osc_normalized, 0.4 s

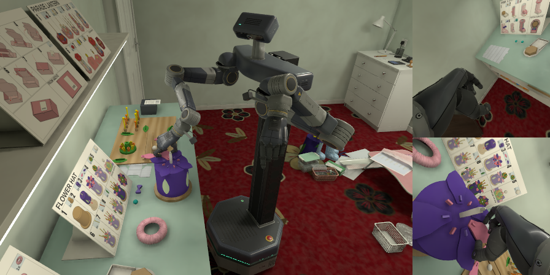R 516 42 976, 3 -32 -95, 100 10 0, 26, tips 16 19 106, 16 75 107, 6 45 65, -10 42 57, -22 41 52. L 302 520 1218, 0 0 -100, -64 -77 0, 26, tips 15 -18 125, 15 -75 126, 6 -44 74, -10 -40 66, -22 -39 60. Base. Camera 736 1095 1730, -32 -79 -53, -93 38 0

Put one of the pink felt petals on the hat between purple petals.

[0.002, 0.004, 0.014, 0.000, 0.000, 0.000, 0.48, -0.001, -0.018, 0.005, -0.006, 0.023, 0.006, 0.000, 0.000, 0.000, 0.000, 0.000, 0.000, 0.000, 0.000, 0.000, 0.000, 0.000, 0.000, 0.000, 0.000, 0.000, 0.45, 0.000, 0.000, 0.000, 0.000, 0.000, 0.000, 0.000, 0.000, 0.000, 0.000, 0.000, 0.000, 0.000, 0.000, 0.000, 0.000, 0.000, 0.000]
